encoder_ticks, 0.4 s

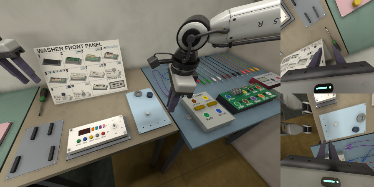R joints 126 25 -120 105 -61 71 157, 419 -102 116, 0 0 -100, 100 -1 0, 13. L joints 120 57 -123 58 -68 90 -2, 521 509 147, 5 -8 -100, -3 100 -8, 46. Torso joints 278. Base. Camera 151 4 450, 71 3 -70, 4 -100 0
3477,2337,685,3248,1351,2859,3836,13,3417,2702,649,2713,1269,3076,2030,46,278,0,0,2048

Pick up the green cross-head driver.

3477,2337,685,3248,1352,2860,3836,13,3323,2672,651,2590,1286,2996,2198,46,278,0,0,2048
